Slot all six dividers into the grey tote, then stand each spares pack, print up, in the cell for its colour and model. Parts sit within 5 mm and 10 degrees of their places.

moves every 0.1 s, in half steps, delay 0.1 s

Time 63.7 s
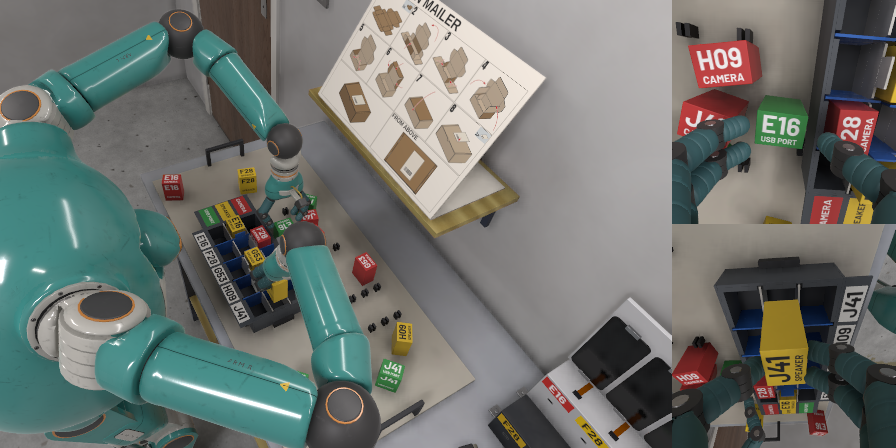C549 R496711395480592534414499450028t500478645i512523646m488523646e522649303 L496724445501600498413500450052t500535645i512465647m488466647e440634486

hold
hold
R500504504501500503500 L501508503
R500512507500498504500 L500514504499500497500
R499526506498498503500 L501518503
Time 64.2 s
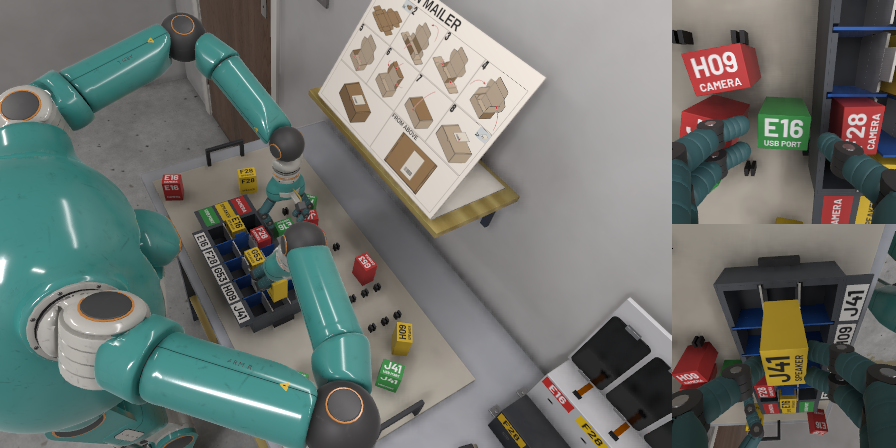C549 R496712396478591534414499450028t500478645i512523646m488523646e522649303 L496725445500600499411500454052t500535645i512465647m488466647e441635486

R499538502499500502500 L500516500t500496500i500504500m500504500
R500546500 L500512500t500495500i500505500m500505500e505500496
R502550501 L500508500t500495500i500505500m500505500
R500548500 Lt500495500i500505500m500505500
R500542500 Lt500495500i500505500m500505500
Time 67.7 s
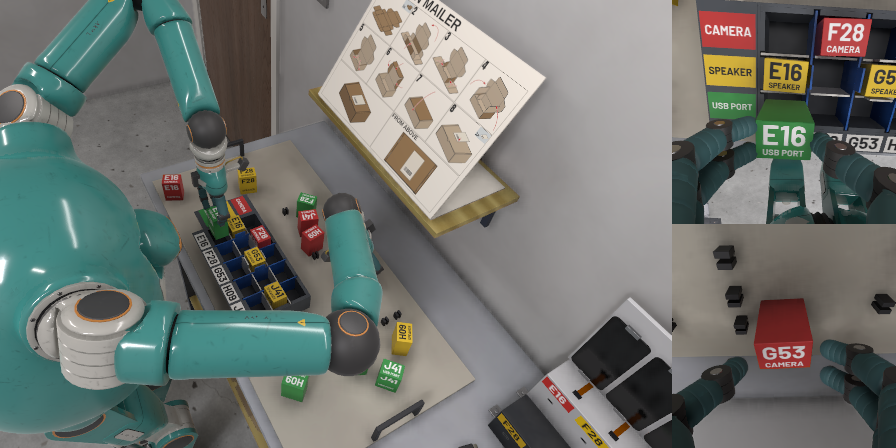C549 R546727421534591522445500584056t500463645i512536647m488536646e525660335 L457714437498600499550500414039t500529645i512472646m488472647e424611489

R499514502i500495500 L499552502
R500506500t500505500i500495500m500495500 L501548503e526526495
Rt500505500i500495500m500495500 L502540501
Rt500505500i500495500m500495500 L500530500501500498500
Rt500500501i500499500m500495500 L500518500t500490498i500508498m500508498
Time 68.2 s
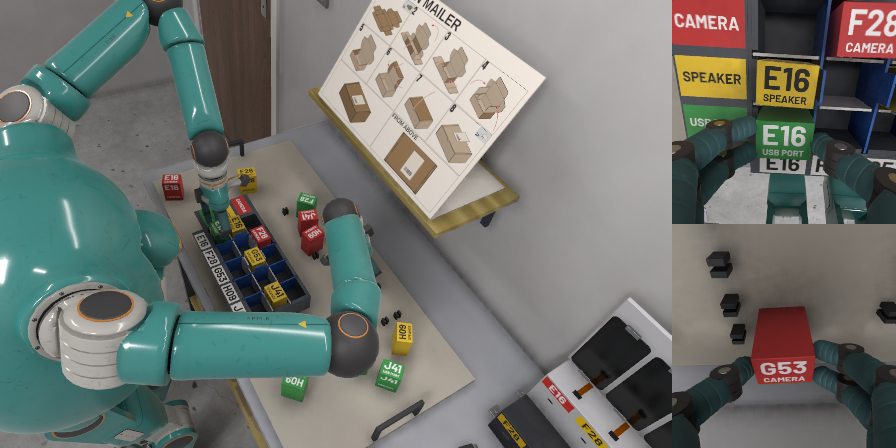C549 R546730421534591522445500584043t500469645i512529647m488530646e525662335 L458726437498600499550500414039t500529645i512472646m488472647e431618488

Rt500503500i500498500m500499500 Lt500497499i500503499m500503499
R500498500t500509498i500494499m500496499 Lt500501500i500499500m500499500
R500486500t500514496i500491498m500493498 L500498500t500502500i500498500m500498500
R500466500500502500500t500514496i500490498m500491498 L498494499t500503500i500497500m500497500
R496438500500506500500t500514496i500488497m500489497 L497482501t500504500i500496500m500496500
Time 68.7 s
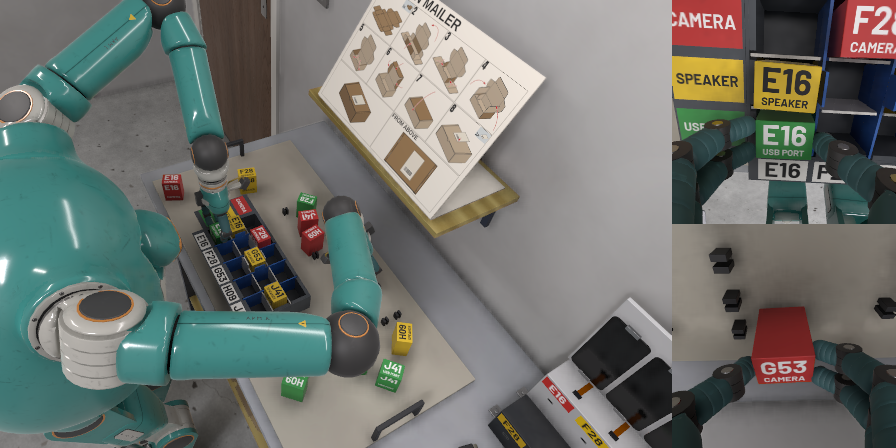C549 R546728421534591522445500584040t500471645i512529647m488529646e526662335 L458727437499600499550500414044t500531645i512470647m488470647e432620488

R491418499500514500500 L493470508499502502500t500500499i500499500m500499500
R480420502500532500500 L477466526500508504500t500499500i500501500
R465442505500554500500 L457472549499514509500m500501500
R453470509500576500500e489484570 L435484573497522512500i500501500e412492546
R445490509500590500500e481494586 L418496591495528516500e390500551
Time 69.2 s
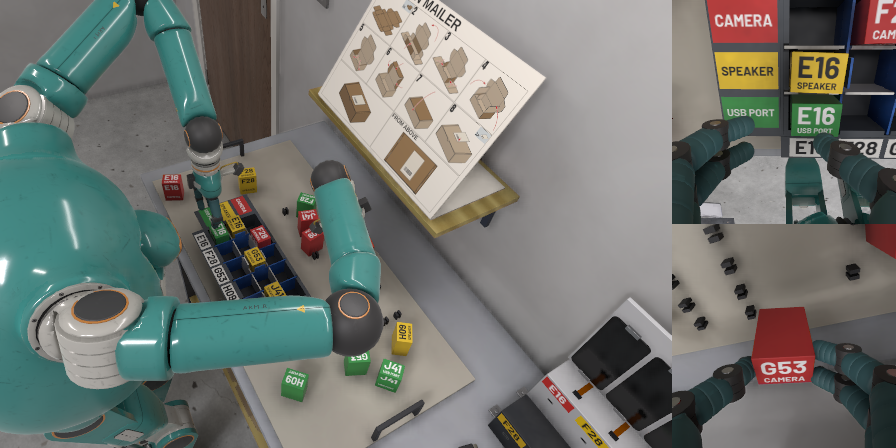C549 R541710421540591511474500596039t500472645i512528647m488528646e526653339 L451720445495600499544501410046t500532645i512469646m488469647e423616493

R444498508500596500500e476506591 L408504599494530518500
R442502507499596502500e473488589 L407510601494530518500e371534549
R444502508499596502500e469456584 L414514593494528518500e377546538
R447498508501598498500e465444575 L424516585494526515500e394544525
R446500505501598498500e464454565 L444516562496520511500
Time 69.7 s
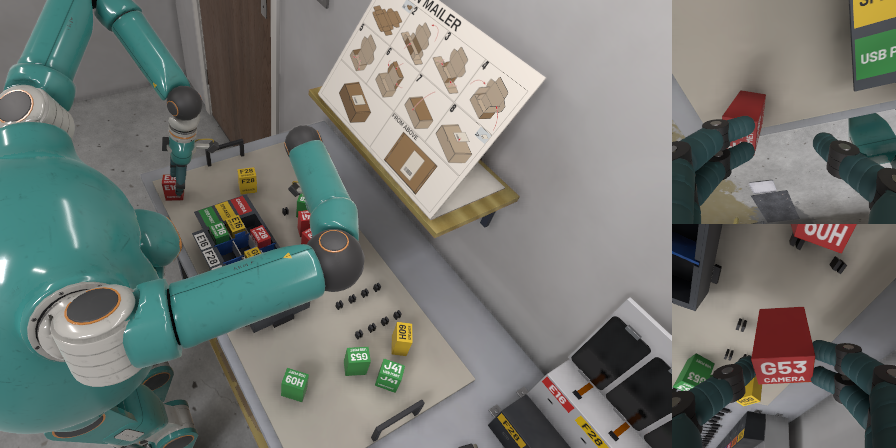C549 R525710423534591476557500582039t500472645i512528647m488528646e519649362 L428722470480598496519500402045t500532645i512469646m488469647e390621506

R448500506502598501500e468474551 L465512540499512506500
R449500504502596501500e475486538 L485504517501506503500
R449502504502596501500e483494525
R447502503500596500500e493502512 L500500500
R447498503500596500500e502506497
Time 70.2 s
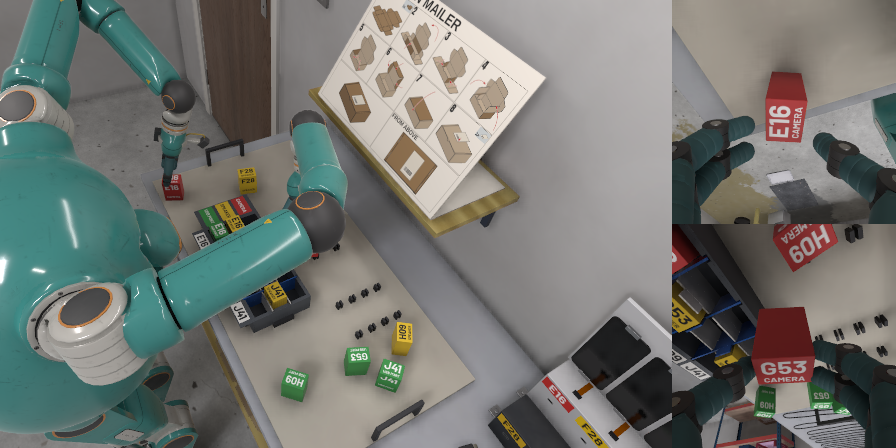C549 R510710424503591459600500506039t500472645i512528647m488528646e512642374 L421724478476597497511499401045t500532645i512469646m488469647e380625507

R447502503502598501500
R450502503503596499500
R451506501500590500500
R455506501500582500500
R467506501500560500500e518496466
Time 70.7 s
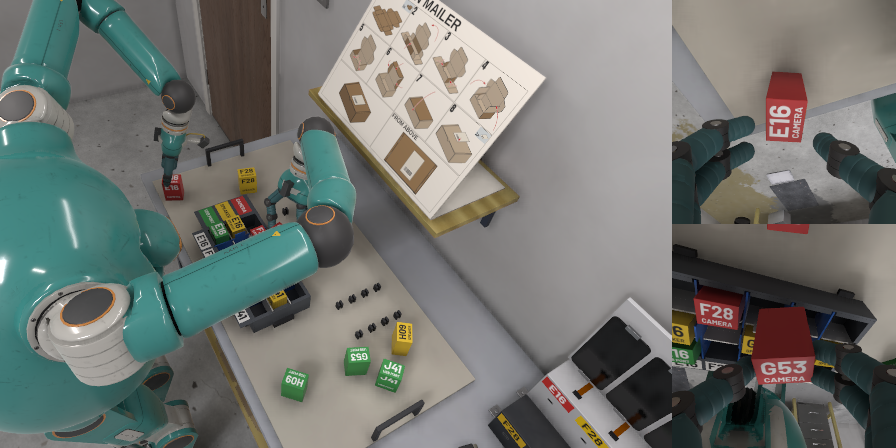C549 R496711425472591471570499429039t500472645i512528647m488528646e515644370 L421724478476597497511500401045t500532645i512469646m488469647e379625507

R479504499500538500500
R491500499500518500500
R498500499
hold
hold
R499504502499500502500 L504506500
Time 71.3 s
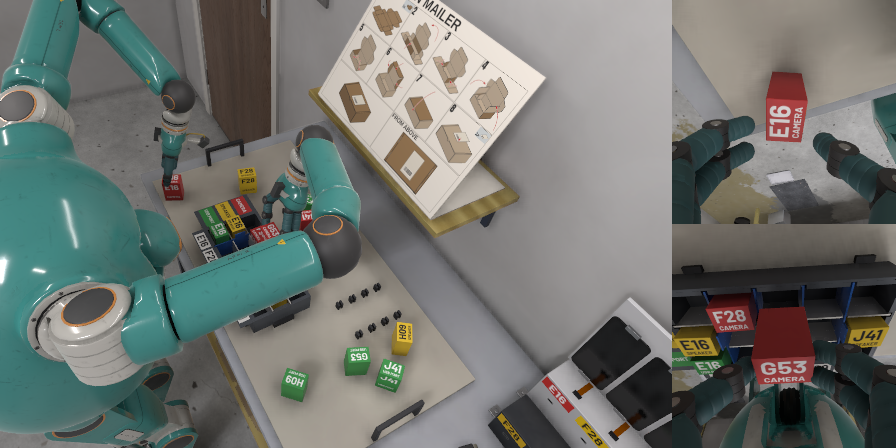C549 R491711425466592479551499414039t500472645i512528647m488528646e518644364 L421724478476597497511500401045t500532645i512469646m488469647e379625507

R500510504 L508512502498502499500
R500526504499498502500 L508518502
R501538503 L502520501t500496500i500504500m500504500
R500548500 L500518500i500505500m500505500
R500548500 L500512500t500495500i500505500m500505500e503508502
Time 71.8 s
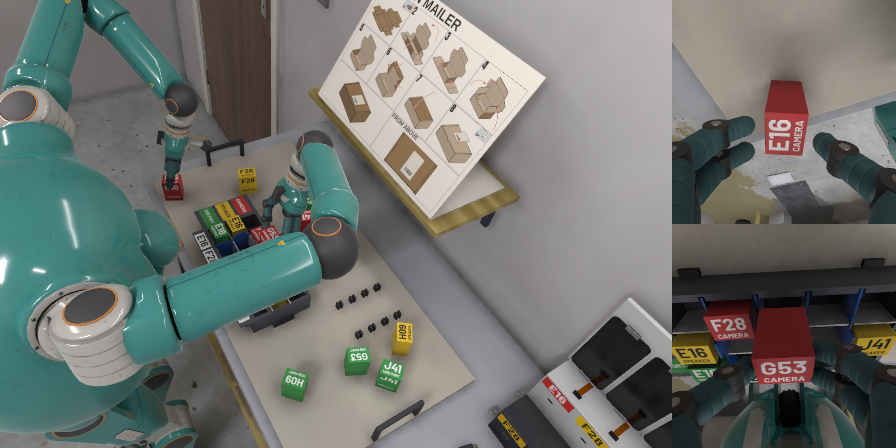C549 R491716426465591478551499414039t500472645i512528647m488528646e517647366 L422727478476597496510499401044t500531645i512470647m488470647e382626507

R500538500 Lt500495500i500505500m500505500e499508502
R500526500t500510497i500492498m500492498 Lt500496500i500505500m500505500
R498516499t500503499i500497499m500497499 Lt500496500i500505500m500505500
R500504500t500499500i500501500m500501500 Lt500498500i500505500m500505500
Rt500498500i500502500m500502500 Li500501500m500502500
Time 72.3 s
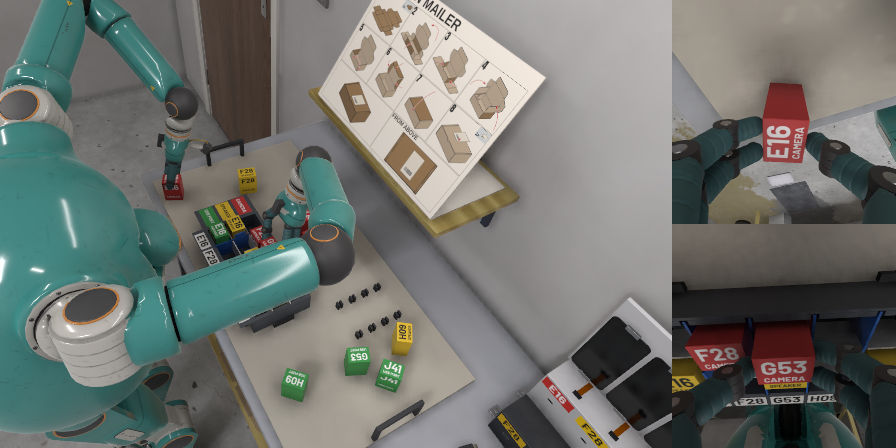C549 R491725426465591478551499414040t500471645i512528647m488528646e516652367 L422729478477597496510499401031t500525645i512477647m488477647e382628508

R500496500t500497500i500503500m500503500 L500498500t500493498i500504499m500505499
R504484498501498498500t500496500i500504500m500504500 L500486500t500488496i500508497m500508497
R510472494504496498500t500499500i500501500m500501500 L501466498t500486496i500509497m500509497
R528474480512486496500i500499500m500499500 L505434496i500511497m500510497
R549482464520472493500 L510410492500506500500t500487496i500510497
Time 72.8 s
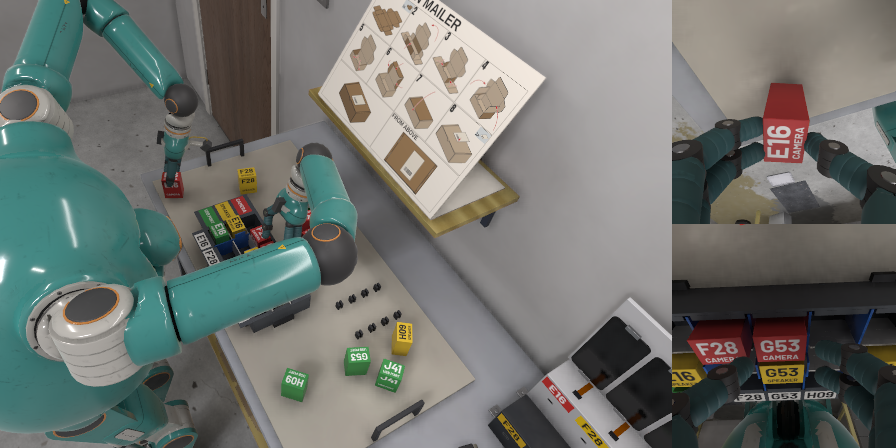C549 R492722425466592479552500415048t500467645i512532647m488532646e517650365 L423725478477597496510499401028t500523645i512478646m488478647e380627507

R575490449529460490500 L530408481500518500500m500510497
R591498438533450487500e534482397 L553420469500532500500
R599500431535444484500e527484388 L581448458502548501500e600460485
R599500431533442480500e518488387 L599476447502558501500e634464478
R601496432530444476500e508490389 L608490441500562500500e642474466
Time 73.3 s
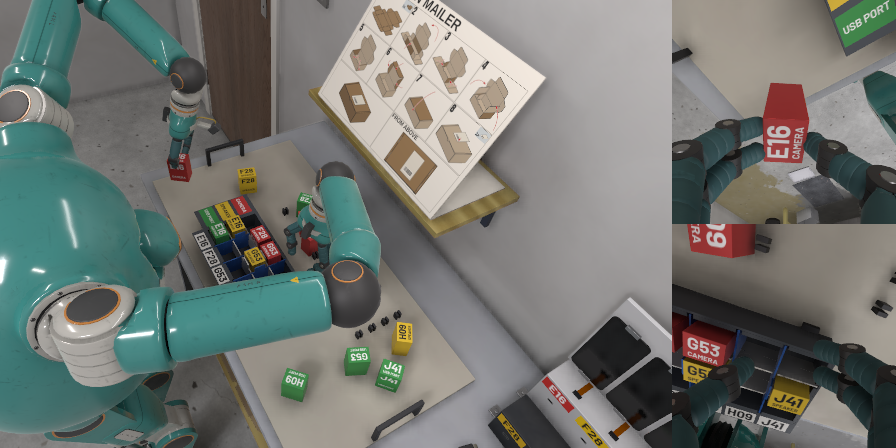C549 R512720411481598494581512443046t500468645i512531647m488531646e525646343 L433705472477597503487500401027t500523645i512478646m488478647e387619505

R599502431528446477500e501496393 L606500440500564500500e634490459
R601498432522452478500 L606504440500566500500e623498454
R599500431516462481500 L603512440500564500500e614508449
R600506434507478488500 L598522445498560499500e601518448
R602508435503490495500 L589526453499554497500
